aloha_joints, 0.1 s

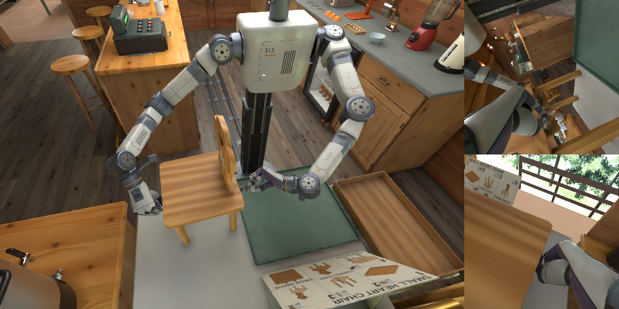R joints 13 54 2 71 85 -67 -23, 532 -512 181, -4 35 -94, 99 13 0, 0, tips 38 66 100, 21 42 63, 5 40 64, -10 38 59, -22 37 55. L joints 69 3 -102 51 -17 66 -5, 502 -188 208, 11 -93 -35, 99 12 0, 0, tips 15 -40 124, 19 -48 125, 6 -45 63, -11 -43 56, -22 -42 51. Torso joints 819. Base. Camera 937 -315 916, -65 10 -76, 16 99 -1
[1.212, 0.046, -1.781, 0.886, -0.292, 1.146, -0.095, 0.00, 0.015, -0.040, 0.124, 0.019, -0.048, 0.125, 0.006, -0.045, 0.063, -0.011, -0.043, 0.056, -0.022, -0.042, 0.051, 0.234, 0.949, 0.032, 1.241, 1.479, -1.167, -0.402, 0.00, 0.038, 0.066, 0.100, 0.021, 0.042, 0.063, 0.005, 0.040, 0.064, -0.010, 0.038, 0.059, -0.022, 0.037, 0.055, 0.819, 0.000, 0.000, 0.000]

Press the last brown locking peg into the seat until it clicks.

[1.215, 0.050, -1.783, 0.890, -0.293, 1.148, -0.089, 0.00, 0.017, -0.056, 0.118, 0.020, -0.035, 0.118, 0.006, -0.045, 0.063, -0.010, -0.043, 0.056, -0.021, -0.042, 0.051, 0.229, 0.953, 0.034, 1.252, 1.475, -1.163, -0.393, 0.00, 0.039, 0.066, 0.100, 0.021, 0.042, 0.064, 0.005, 0.040, 0.064, -0.009, 0.038, 0.059, -0.022, 0.038, 0.055, 0.819, 0.000, 0.000, 0.000]
